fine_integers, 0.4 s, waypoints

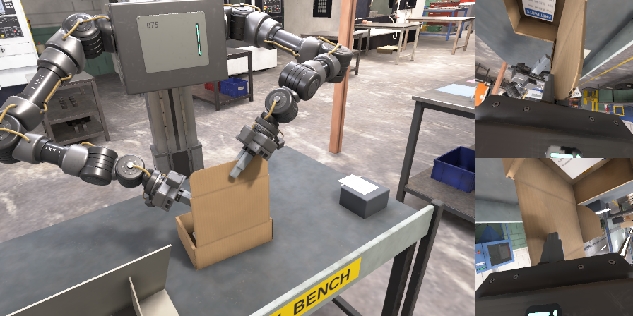R 508 -77 191, 47 74 -48, -84 54 0, 0. L 530 10 280, 3 -71 -71, 100 4 1, 2. Base. Camera 1191 -257 680, -82 35 -45, 41 91 -5
50820,-7672,19106,-10265,18663,6096,0,52959,1025,27950,17204,17870,-7047,239,0,0,0

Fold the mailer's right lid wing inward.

50672,-8076,19182,-10291,18630,6095,37,52609,831,27865,17225,17519,-6430,0,9,2,-2
